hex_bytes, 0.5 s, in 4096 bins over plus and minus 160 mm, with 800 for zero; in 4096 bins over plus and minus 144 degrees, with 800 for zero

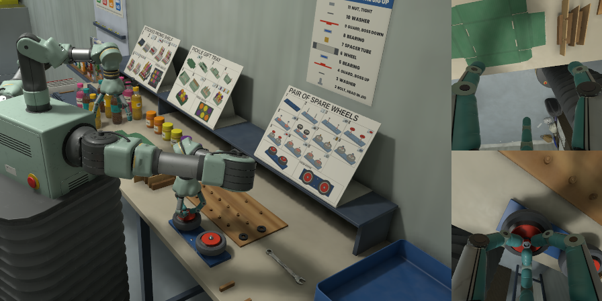R -98 867 1201, 0 100 0, 59 0 -81, 17, tips 0 -16 132, 14 8 133, -14 8 133. L -421 674 1599, 0 100 0, 84 0 -54, 142, tips 0 82 147, 71 -41 147, -71 -41 147. Base. Camera 923, 2 46 89, 100 -4 0

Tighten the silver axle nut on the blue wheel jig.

7F97F67FE8057FD48AE2E800800800800800800800800800800800800800800800000800800800800800800800800800800800800
